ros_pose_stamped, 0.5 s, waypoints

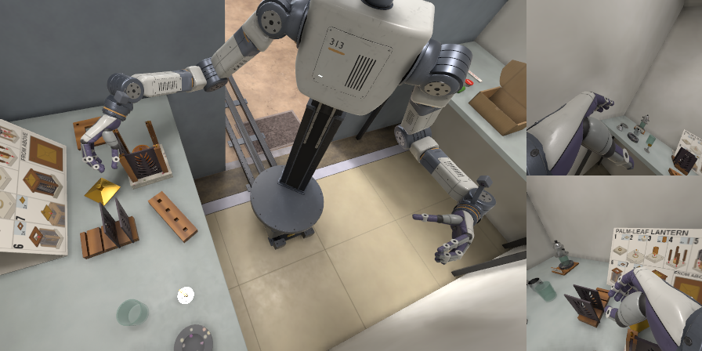R 554 -504 200, 49 46 -74, 76 -65 10, 17, tips 15 31 124, 21 63 125, 4 62 125, -12 63 122, -27 65 109. L 384 360 256, 43 -88 -19, -86 -34 -40, 96, tips 15 12 123, 21 -106 124, 4 -106 125, -13 -107 122, -28 -104 102. Base. Camera 783 -21 855, -52 -10 -85, -38 92 12
right_pose: {position: {x: 0.5535, y: -0.5038, z: 0.2004}, orientation: {x: -0.839, y: -0.406, z: -0.347, w: 0.107}}
right_gripper: {position: 0.0169}
right_thumb: {thumb_x: 0.0154, thumb_y: 0.0306, thumb_z: 0.1245}
right_index: {index_x: 0.0213, index_y: 0.0626, index_z: 0.1254}
right_middle: {middle_x: 0.0037, middle_y: 0.0624, middle_z: 0.1251}
right_ring: {ring_x: -0.0124, ring_y: 0.0629, ring_z: 0.1217}
right_little: {little_x: -0.0275, little_y: 0.0654, little_z: 0.1089}
left_pose: {position: {x: 0.3843, y: 0.3597, z: 0.2564}, orientation: {x: 0.558, y: -0.534, z: 0.597, w: 0.217}}
left_gripper: {position: 0.0960}
left_thumb: {thumb_x: 0.0150, thumb_y: 0.0120, thumb_z: 0.1231}
left_index: {index_x: 0.0211, index_y: -0.1056, index_z: 0.1242}
left_middle: {middle_x: 0.0040, middle_y: -0.1062, middle_z: 0.1253}
left_ring: {ring_x: -0.0126, ring_y: -0.1069, ring_z: 0.1215}
left_little: {little_x: -0.0281, little_y: -0.1044, little_z: 0.1022}
base: {forward: 0.0000, left: 0.0000, turn_left: 0.000}

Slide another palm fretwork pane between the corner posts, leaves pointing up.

right_pose: {position: {x: 0.6672, y: -0.4501, z: 0.1815}, orientation: {x: -0.832, y: -0.377, z: -0.381, w: 0.140}}
right_thumb: {thumb_x: 0.0154, thumb_y: 0.0305, thumb_z: 0.1245}
right_index: {index_x: 0.0213, index_y: 0.0620, index_z: 0.1253}
right_middle: {middle_x: 0.0037, middle_y: 0.0625, middle_z: 0.1251}
right_ring: {ring_x: -0.0124, ring_y: 0.0630, ring_z: 0.1217}
right_little: {little_x: -0.0270, little_y: 0.0654, little_z: 0.1089}
left_pose: {position: {x: 0.3841, y: 0.3599, z: 0.2565}, orientation: {x: 0.558, y: -0.534, z: 0.597, w: 0.217}}
